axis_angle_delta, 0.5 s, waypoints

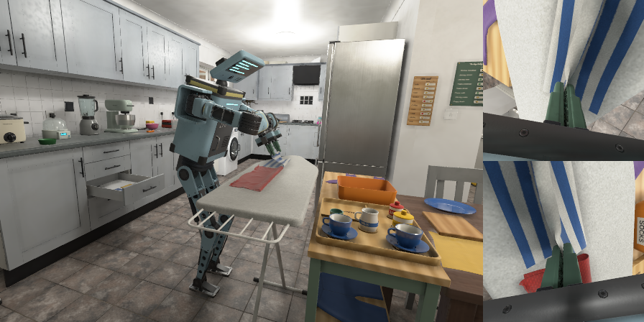R 399 -6 950, 47 2 -88, 88 2 47, 3. L 400 159 949, 49 1 -87, -87 -2 -49, 2. Base. Camera 734 -1431 1207, -34 92 -20, 94 35 3

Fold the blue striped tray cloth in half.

right position: -3.9 0.0 -4.4; rotation: 0.08 -1.00 -0.04 2.8; gripper: 2.4
left position: -4.0 -0.1 -4.5; rotation: 0.05 -1.00 0.01 2.7; gripper: 2.5
base: 0.0 0.0 0.0
